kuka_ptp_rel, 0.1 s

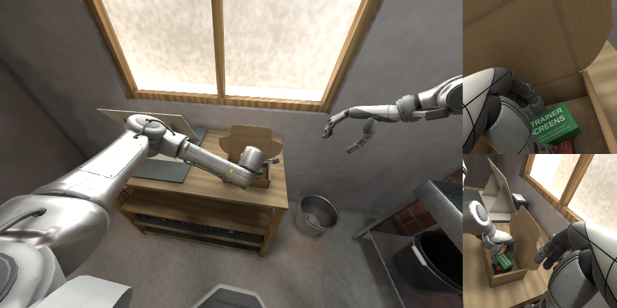R joints 70 88 -56 120 116 -47 2, 573 -251 1094, -10 28 -96, 69 71 14, 61, tips 12 12 134, 25 90 136, 7 89 136, -11 90 132. L joints 75 33 -96 108 32 -80 127, 642 0 833, 9 -13 -99, -95 -32 -4, 41, tips 14 -20 134, 25 -77 136, 6 -78 135, -11 -78 131. Torso joints 693. Base. Head 10 43. Camera 138 13 1397, 72 13 -68, 18 -98 0

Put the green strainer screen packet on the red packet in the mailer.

R: GRIP(45.8)
L: GRIP(41.8)
L: SET_index({index_x 0.0, index_y -1.0, index_z 0.0})
L: SET_middle({middle_x 0.0, middle_y -1.0, middle_z 0.0})
L: SET_ring({ring_x 0.0, ring_y -1.0, ring_z 0.0})
